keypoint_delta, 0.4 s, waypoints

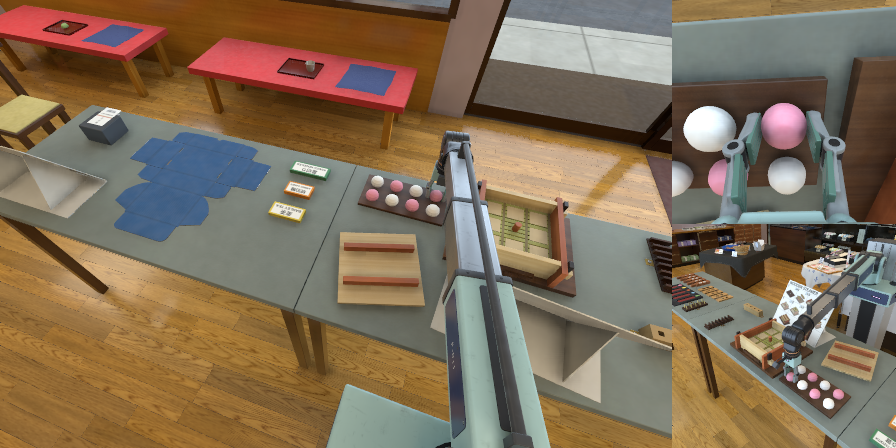R 358 857 787, 0 100 0, 94 0 -34, 44. Base. Camera 886, 0 79 61, 100 0 0

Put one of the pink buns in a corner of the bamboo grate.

R500501500505500497495500502
